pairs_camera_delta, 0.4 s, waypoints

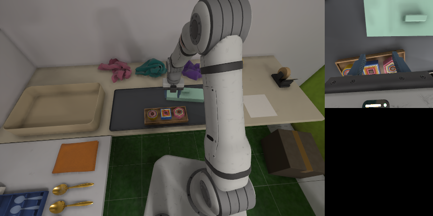R 57 -74 842, 0 56 83, 100 1 0, 63. Camera 1559, 0 -56 -83

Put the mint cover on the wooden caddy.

position x=+93 y=-53 z=+53 rotation rx=+0.3 ry=+2.7 rz=+3.6
